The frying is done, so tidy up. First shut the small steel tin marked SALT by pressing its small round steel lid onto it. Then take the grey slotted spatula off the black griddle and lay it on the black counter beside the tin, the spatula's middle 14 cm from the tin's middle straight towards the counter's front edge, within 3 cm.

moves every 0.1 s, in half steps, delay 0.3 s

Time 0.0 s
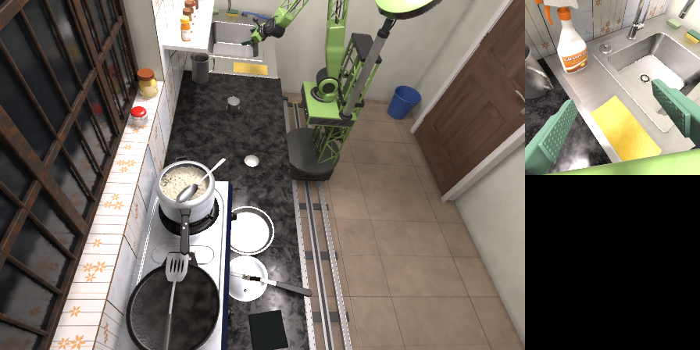C553 R504748700440559554543467584104e607614664

hold
B500499503
B500497511
B500494523
B500491535
B500487545
B499485554
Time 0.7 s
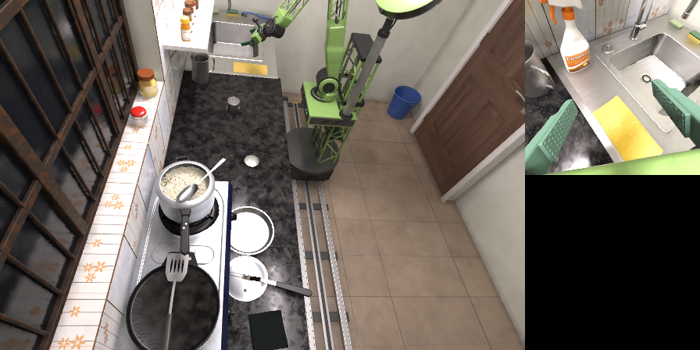C553 R503748697438559552541467585104e606614664

B498483562
B497481569
B496479574
B495478577
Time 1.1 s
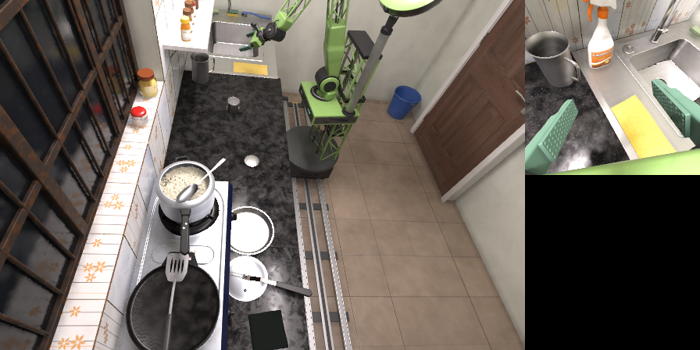C553 R500748678431559542527467591104e607614663

B493479578
B492479577
B491480575
B490482571
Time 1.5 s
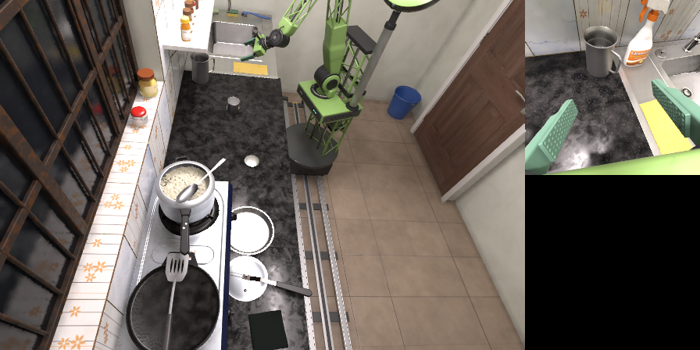C553 R502748652423559525505467594104e610614661

B491484566
B491487559
B492490550
B494491540
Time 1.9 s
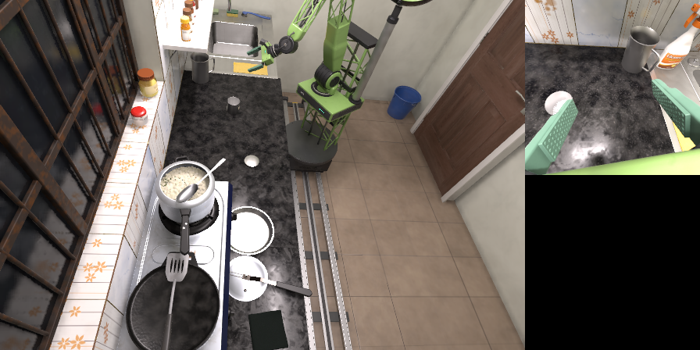C553 R511748629420559508485467593104e615614661

B495494529
B496497517
B499499507
hold
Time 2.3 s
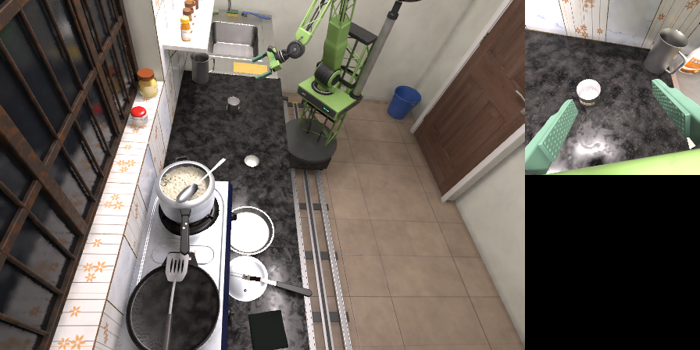C553 R519748617419559498474467591104e618614661

hold
hold
hold
R501502496
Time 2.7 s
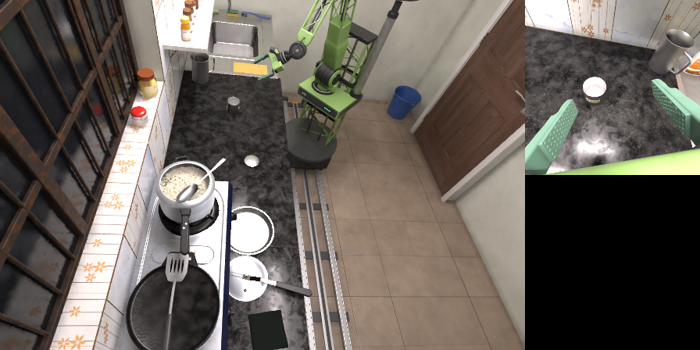C553 R521748615419559496472467590104e619614661

R500510476500498498500
R499518451501498496500
R498530422500498492500
R498538400498498489497
R499544386498500489500
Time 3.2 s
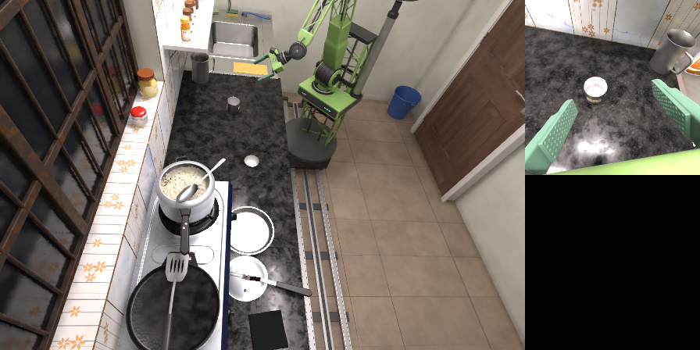C553 R521748613420559496471467590104e618615660

R500546382496502489496
R500546380494504487500
R500544380494504487500
R500544380494506489500
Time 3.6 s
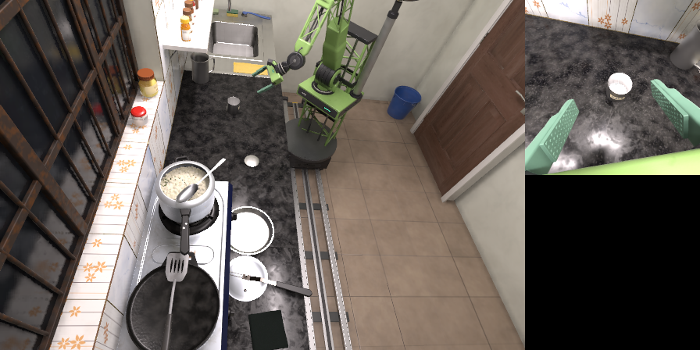C553 R521756593424565495469470590101e610619644

R502546380492508488497
R500546380490508486500
R500544382488508486500
R500548382488508488500
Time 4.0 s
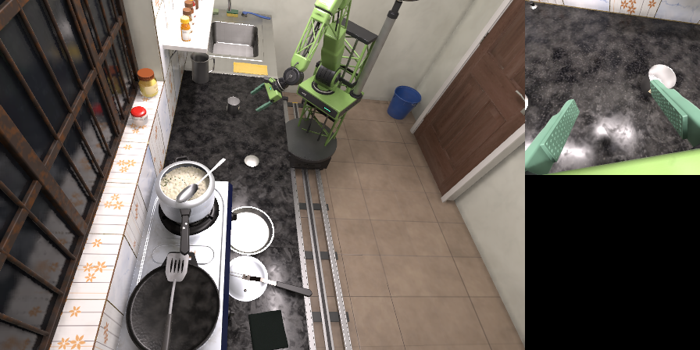C553 R521767563431572496471477593097e602629620

R500550382488508488497
R500554382488508488500
R501556386488508488500
R500560390490506488500
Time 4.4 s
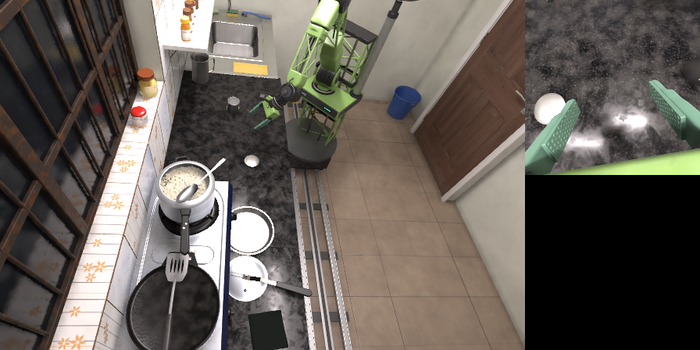C553 R521778537438578495475487596094e597640601

R500558400492506488500
R498550422493504493500
R498536445495502495500
R499516473
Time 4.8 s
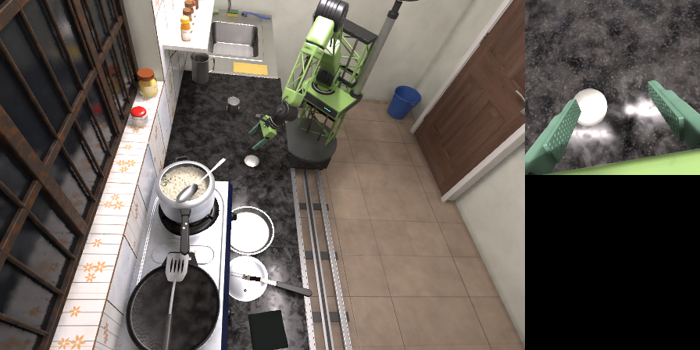C553 R522790513445583492481496598094e592653584

R500506492
hold
hold
R500514502
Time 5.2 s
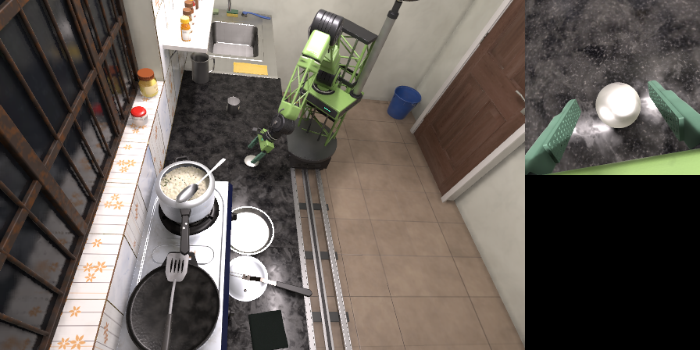C553 R521797503448585491483499598094e590658578

R502530502
R502546500
R502550500
R500544500
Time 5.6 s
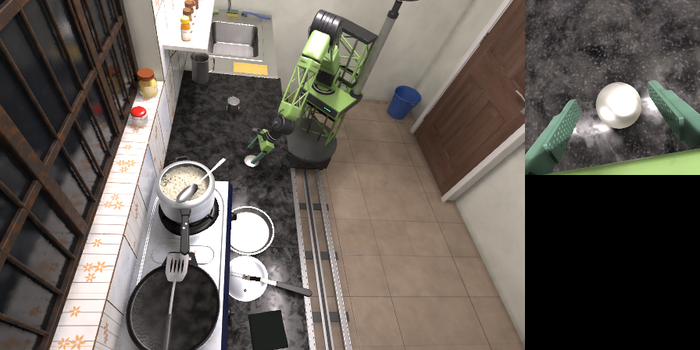C553 R521798503448585491482499598094e590659578

R500530502
R502518502
R500510500
hold
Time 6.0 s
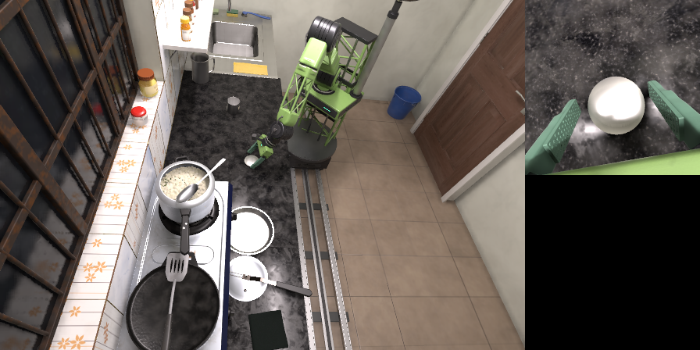C553 R522808503448585491482499598094e587665573

hold
R500500500498500500469
hold
R500500500500500500500
